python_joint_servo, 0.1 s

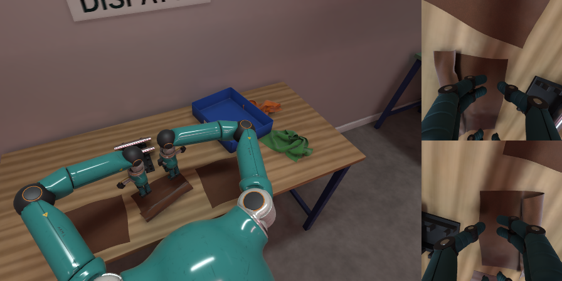R joints 103 58 -66 111 88 -92 -113, 485 -112 62, 12 1 -99, -98 -16 -12, 18, tips 0 -20 144, 12 16 145, -12 15 145. L joints 125 46 -89 105 -82 78 94, 466 25 65, 11 2 -99, 98 16 11, 17, tips 0 18 144, 12 -16 145, -12 -16 145. Torso joints 412. Base. Camera -181 104 977, 58 -37 -72, -53 -85 1
right.servo_j([1.801, 1.011, -1.147, 1.935, 1.535, -1.604, -1.978])
right.gripper.move(0.018)
right.move_thumb(0.000, -0.020, 0.144)
right.move_index(0.012, 0.016, 0.145)
right.move_middle(-0.012, 0.015, 0.145)
left.servo_j([2.184, 0.806, -1.562, 1.839, -1.424, 1.366, 1.641])
left.gripper.move(0.017)
left.move_thumb(0.000, 0.018, 0.144)
left.move_index(0.012, -0.016, 0.145)
left.move_middle(-0.012, -0.016, 0.145)
torso.move(0.412)
base.move(0.000, 0.000, 0.000)

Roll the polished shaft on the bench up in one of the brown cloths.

right.servo_j([1.797, 0.995, -1.153, 1.884, 1.553, -1.612, -2.015])
right.gripper.move(0.019)
right.move_thumb(0.000, -0.018, 0.144)
right.move_index(0.012, 0.015, 0.145)
right.move_middle(-0.012, 0.014, 0.145)
left.servo_j([2.166, 0.800, -1.560, 1.799, -1.408, 1.367, 1.601])
left.gripper.move(0.022)
left.move_thumb(0.000, 0.021, 0.145)
left.move_index(0.012, -0.019, 0.146)
left.move_middle(-0.012, -0.020, 0.146)
